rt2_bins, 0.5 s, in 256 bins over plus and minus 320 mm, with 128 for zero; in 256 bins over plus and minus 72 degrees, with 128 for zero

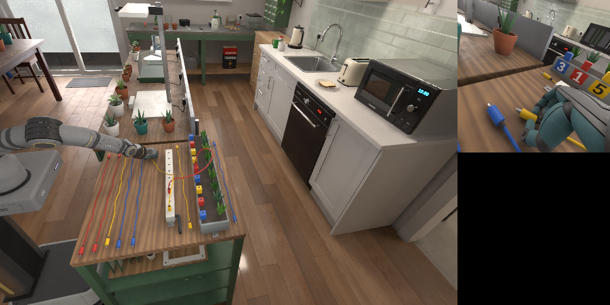R 557 208 799, -13 39 -91, 95 32 0, 2, tips 15 27 90, 16 48 90, 6 36 61. Base. Camera 696 -763 1595, 22 75 -63, 97 -24 6

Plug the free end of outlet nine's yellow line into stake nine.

0 133 121 150 124 124 131 255 129 130 127 129 126 127 128 128 126 128 128 128
